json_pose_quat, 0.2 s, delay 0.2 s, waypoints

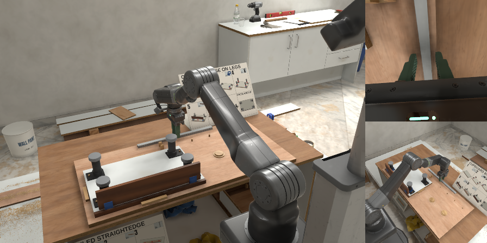R 774 32 862, 0 0 -100, 100 1 0, 34. Base. Camera -508 520 1671, 81 -33 -48, -39 -92 -3
{"arm": {"position": [0.774, 0.032, 0.862], "rotation": [0.002, -0.704, -0.710, 0.000], "gripper": 0.034}, "base": [0.000, 0.000, 0.000]}

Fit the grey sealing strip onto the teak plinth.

{"arm": {"position": [0.775, 0.033, 0.855], "rotation": [0.002, -0.700, -0.714, -0.001], "gripper": 0.014}}
